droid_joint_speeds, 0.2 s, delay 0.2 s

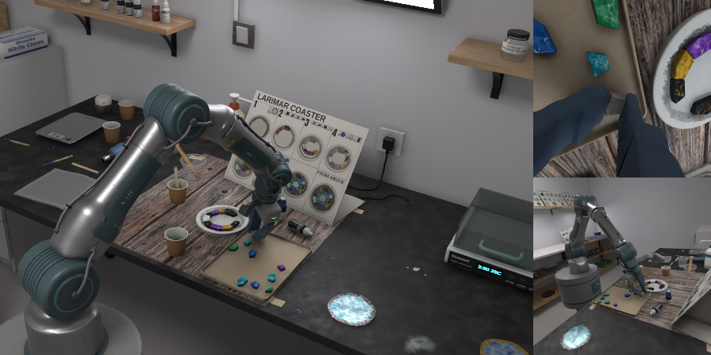R joints 33 40 93 28 45 -5, 590 -269 26, 25 23 -94, 70 63 34, 16. Torso joints 45. Base. Camera -878 -606 1034, 85 18 -49, 24 -97 5

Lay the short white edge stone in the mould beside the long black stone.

[-0.22, 0.10, -0.33, -0.50, 0.34, -0.17, 0.88, 0.000, 0.000, 0.000, 0.00]
